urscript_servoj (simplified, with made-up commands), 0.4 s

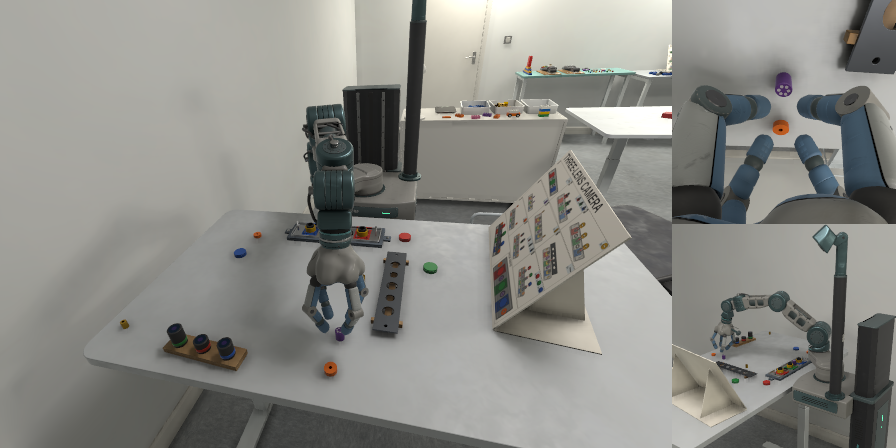R joints 40 -59 46 60 8 59 -36, 730 53 73, 27 2 -96, 64 74 19, 41, tips 0 -31 157, 31 0 158, 0 29 158, -29 0 158. Torso joints 580. Base. Camera 1165 189 568, -82 -23 -52, -23 97 -7
servoj([0.7009, -1.0383, 0.8013, 1.0462, 0.1370, 1.0261, -0.6319])
rq_move(189)
set_thumb([0.000, -0.031, 0.157])
set_index([0.031, 0.000, 0.158])
set_middle([0.000, 0.029, 0.158])
set_ring([-0.029, 0.000, 0.158])
set_torso([0.580])
set_base([0.000, 0.000, 0.0000])

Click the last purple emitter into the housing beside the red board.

servoj([0.4762, -0.7301, 0.9349, 0.7831, 0.0420, 1.3889, -0.5804])
rq_move(209)
set_thumb([0.000, -0.026, 0.156])
set_index([0.024, 0.000, 0.156])
set_middle([0.000, 0.024, 0.156])
set_ring([-0.024, 0.000, 0.156])
set_base([0.000, 0.000, 0.0002])
